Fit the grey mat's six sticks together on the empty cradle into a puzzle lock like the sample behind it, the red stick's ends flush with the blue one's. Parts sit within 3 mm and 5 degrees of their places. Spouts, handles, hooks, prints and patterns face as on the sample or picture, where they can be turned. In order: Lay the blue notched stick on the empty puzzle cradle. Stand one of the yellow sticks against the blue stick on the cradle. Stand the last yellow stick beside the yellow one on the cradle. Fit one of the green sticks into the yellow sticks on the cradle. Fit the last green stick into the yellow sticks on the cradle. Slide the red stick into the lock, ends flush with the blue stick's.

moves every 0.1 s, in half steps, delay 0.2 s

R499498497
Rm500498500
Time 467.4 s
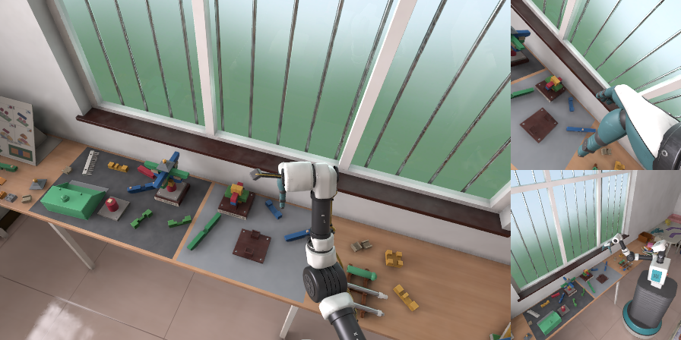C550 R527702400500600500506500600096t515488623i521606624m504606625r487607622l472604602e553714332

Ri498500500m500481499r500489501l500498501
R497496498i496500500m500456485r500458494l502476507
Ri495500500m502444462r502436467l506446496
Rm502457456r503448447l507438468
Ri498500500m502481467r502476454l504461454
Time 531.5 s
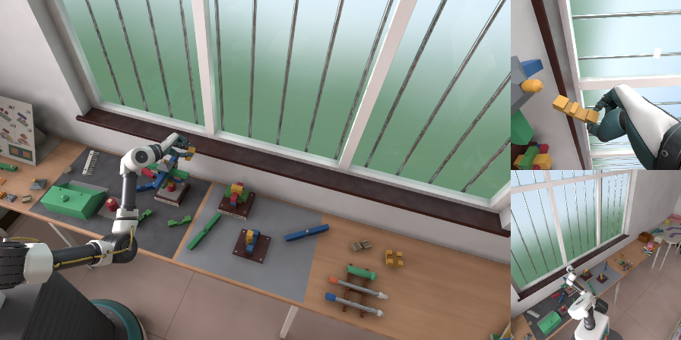C550 R444735469582556513506469595009t515530624i516563625m506545563r490543556l478542551e392752371

R555512459476506464500t502512497
R553508458476506466500
R549506461476506466500
R542502466476504466500
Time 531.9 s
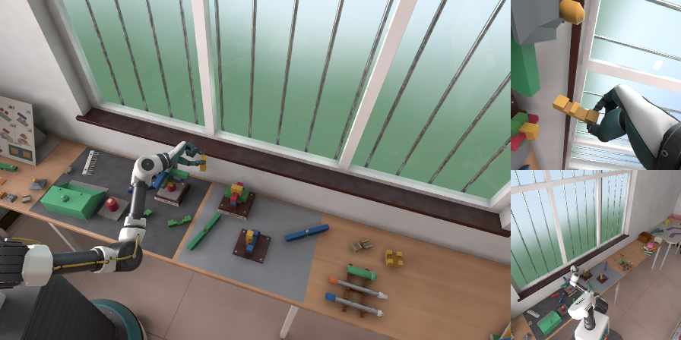C550 R456738461593536502505483598009t515530624i516563625m506545563r490543556l478542551e398752364

R537502470475500468500
R536504472474498469500
R541510468473498471500
R552526451472504476500
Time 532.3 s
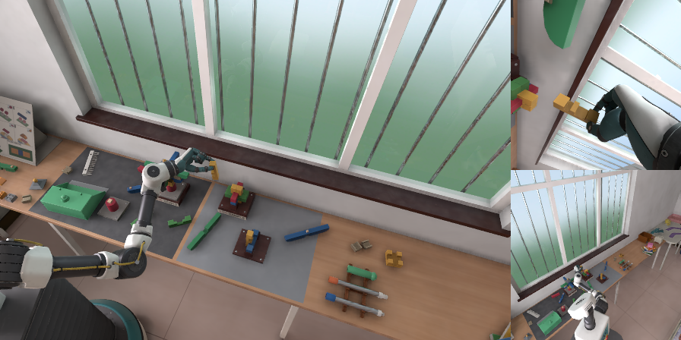C550 R465738454599514496504499600009t516530624i516563625m506545563r490543556l478542551e403751358

R565540433476510482500
R573548422478514486500
R575546418482514488500
R576538416482514488500
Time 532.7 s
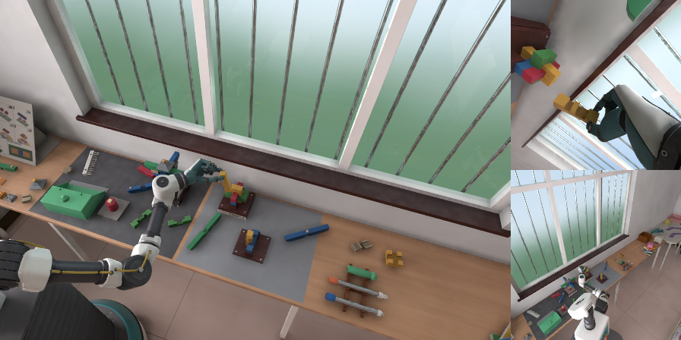C550 R476744444600497492509516598009t516530624i516563625m506545563r490543556l478542551e409748350

R576528416483514489500
R577520415489514491500
R581518412495514493500
R581512412501514498500
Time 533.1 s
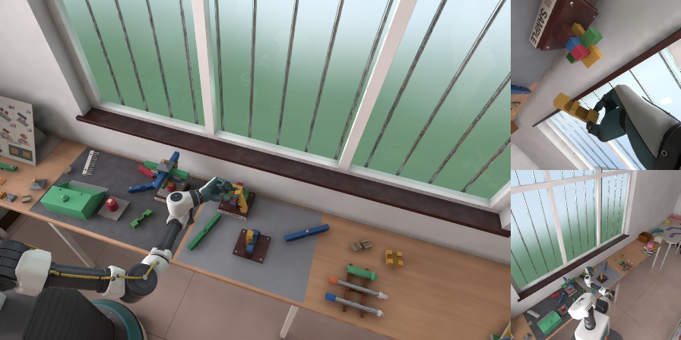C550 R491752428598488483519526595009t516530624i516563625m506545563r490543556l478542551e417742339

R576512412506516501500
R568518414514518508500
R558530416522520514500
R546534425529518518500
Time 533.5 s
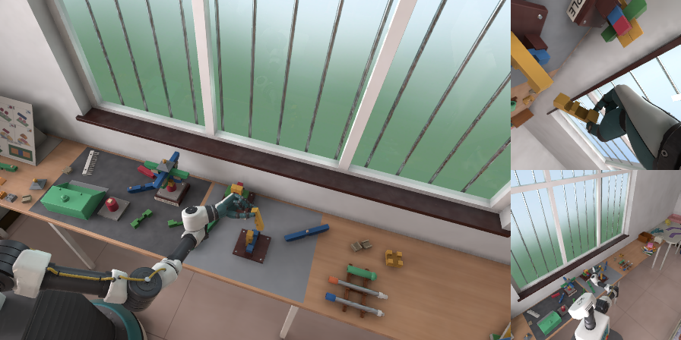C550 R507755411596487474529524593009t516530624i516563625m506545563r490543556l478542551e424733332

R539534435532518520500
R527536456532512520500
R513538480531504522500
R492544510526494523500
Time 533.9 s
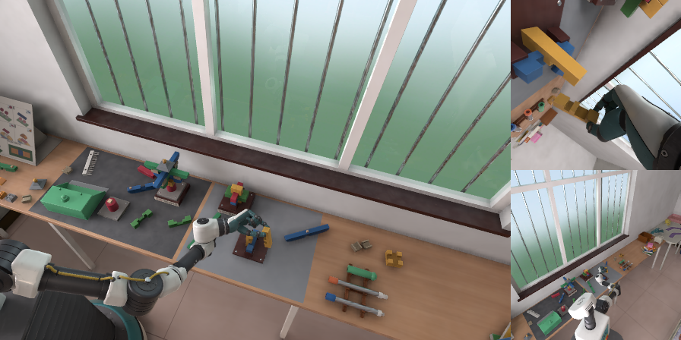C550 R517763396592505461538511592009t516530624i516563625m506545563r490543556l478542551e427727328

R475546529521488521500
R466540532513490514500
R467528523506494506500
R478512511
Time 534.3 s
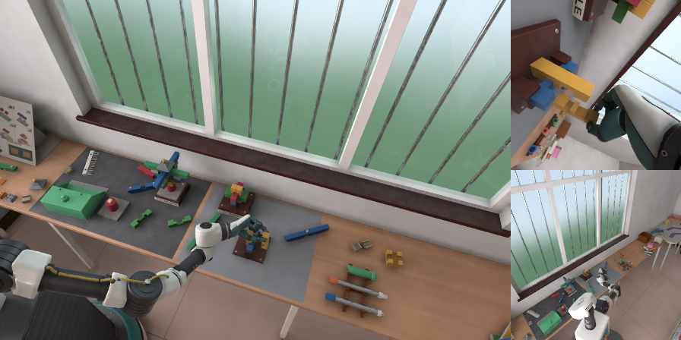C550 R516774398591525467533501594009t516530624i516563625m506545563r490543556l478542551e426729327

R487504502500498500500
hold
R498494499
hold
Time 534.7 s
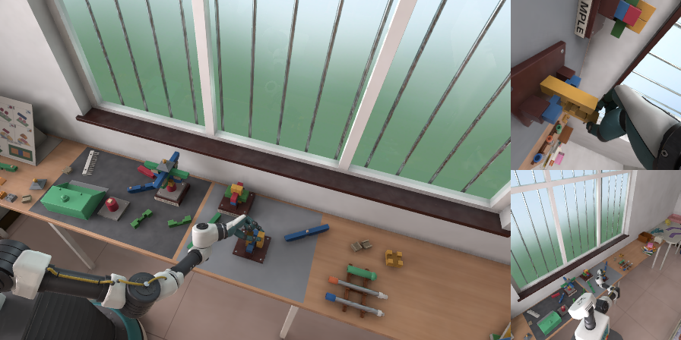C550 R512777401591526469532500595009t516530624i516563625m506545563r490543556l478542551e424733328

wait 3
R498492499
hold
hold
R496496500
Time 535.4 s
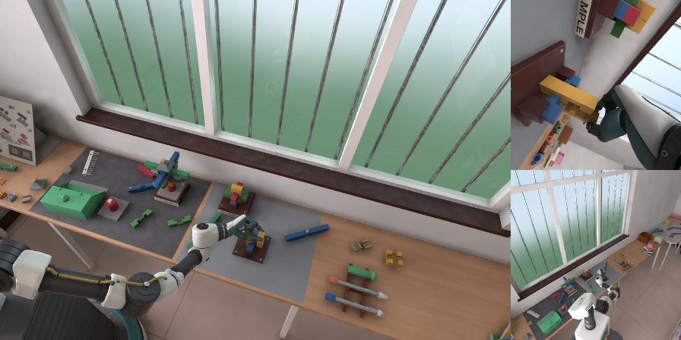C550 R512777401592527470532500595009t516530624i516563625m506545563r490543556l478542551e424733328

hold
R496502500498500499500t500513496
R493514501495496497500
R490524501495496497500
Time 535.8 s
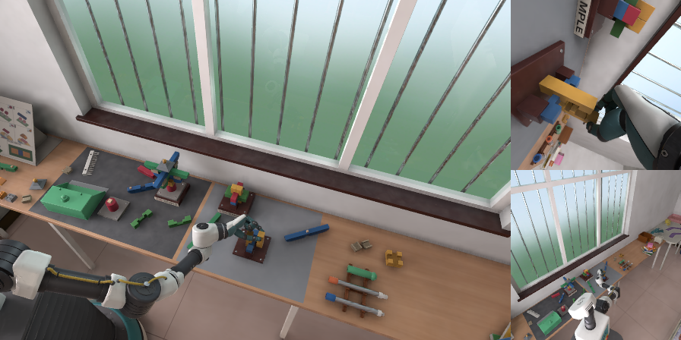C550 R512777401592526470532500595009t516530624i516563625m506545563r490543556l478542551e424733328

R490524501495496497500
R495514502
hold
hold
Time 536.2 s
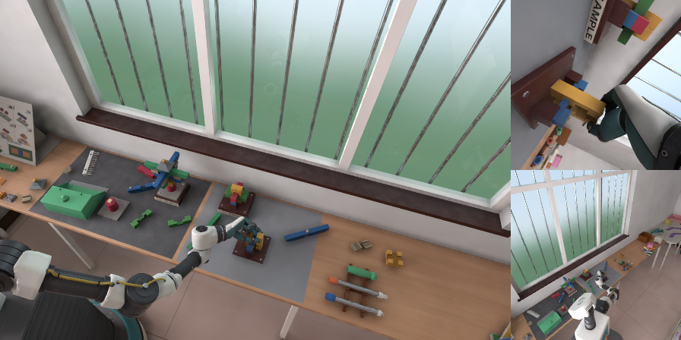C550 R511782401593524471530502596009t515530624i516564625m506545563r490543556l478542551e421737329

hold
R497494498502500501500
R496494500
R496494500502502501500
R497496501502502501500
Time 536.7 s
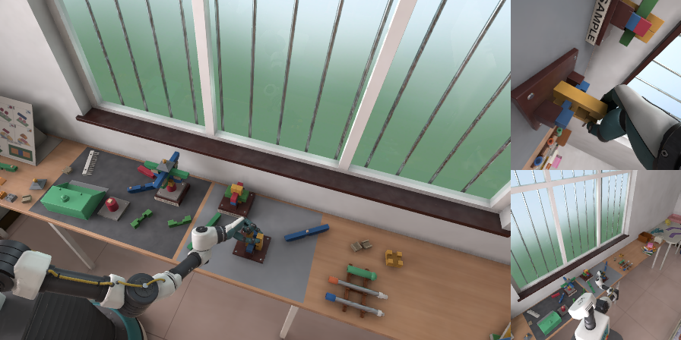C550 R511782401593524471529502596009t515530624i516564625m506545563r490543556l478542551e421738329

R496496500502502501500
R496496500502502501500
R490494501501502503500
R489494503501500503500
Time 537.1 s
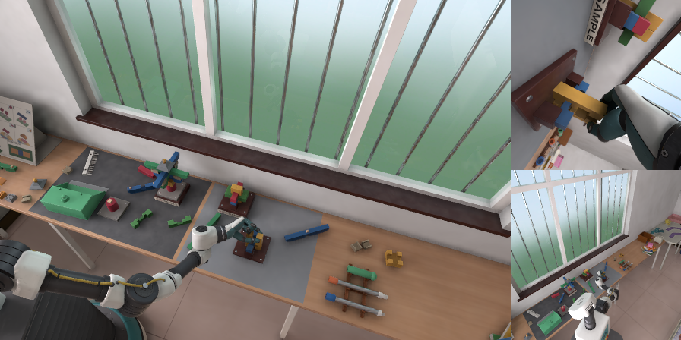C550 R511782401592525470530501595009t515530624i516564625m506545563r490543556l478542551e421738329

R486494504501500503500
R487494502
R485494503501500503500
R486494504
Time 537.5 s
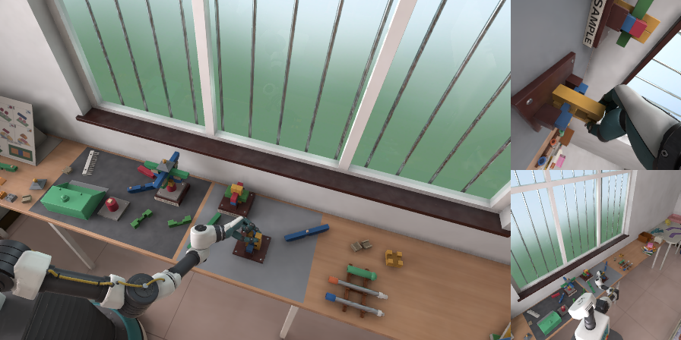C550 R510782402592527470531501595009t515530624i516564625m506545563r490543556l478542551e421738329

R490496501
hold
hold
hold
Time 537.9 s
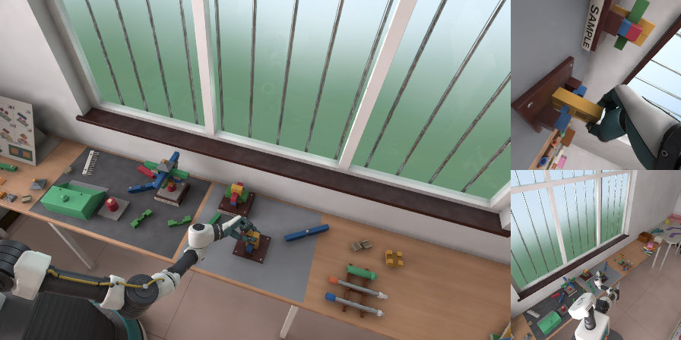C550 R508782403591528470531502595009t515530624i516564625m506545563r490543556l478542551e421737328

Rt501506499i501494499
Rt501500500i500499500
Rt500498500i500502500
Rt500496500i500504500
Rt500494500i500506500m500500502r500499502l500499501
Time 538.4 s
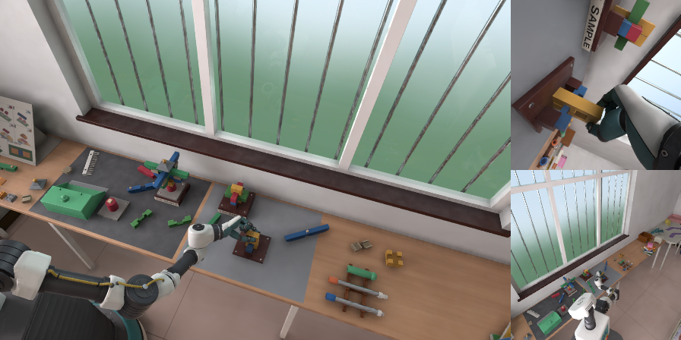C550 R508782402591528470531501595010t516529624i516564626m506545563r490543556l478542551e421737328

Rm500499507r501497503l500499504
Rt500497500m500498507r500498506l500499503
Rm500499508r500499504l501499505
R498488499m500500505r500500503
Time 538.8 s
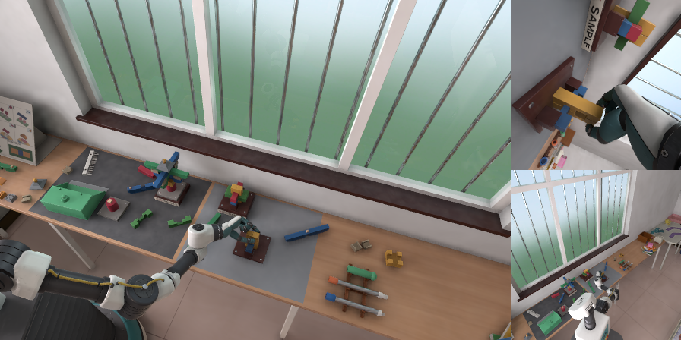C550 R508782402591528470531501595018t516524624i516570626m506545565r490541558l478541552e421737328

R498478499m500500502r500500502l500500503
R498466499m500500502r500500502l500500502
R498456499r500500502l500500502
R498452499r500500502
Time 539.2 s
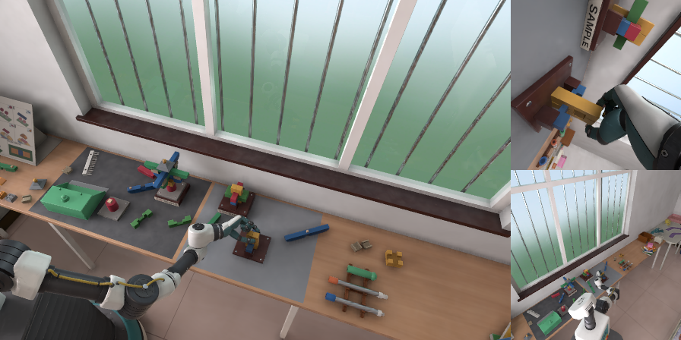C550 R508781402591528470531501595019t515523624i516571626m506543572r490540562l479540557e422736328

R497460501r500500502
R496474500r500500502l501499501
R496486500
hold
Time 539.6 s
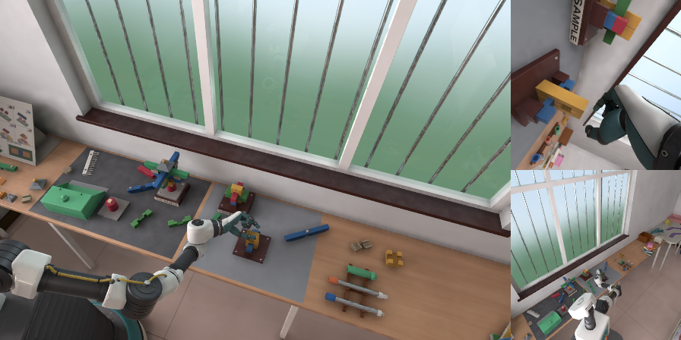C550 R508774402591528470531501595019t515523624i516571626m506543574r490540564l478540559e427727326

R498494499
hold
R496496500t499498500i499502500
R485498510499496502500
R470500522495488504500
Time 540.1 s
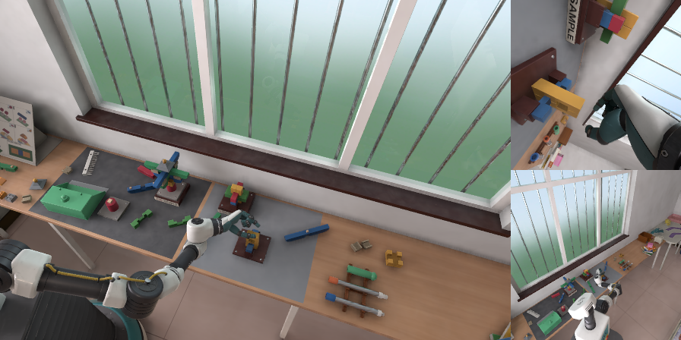C550 R508772403591528470531501595019t515523624i516571626m506543574r490540566l479539560e428725326

R448502540489480508500t500499500
R431508551485474510500
R413518554485472515500
R402526549488472518500
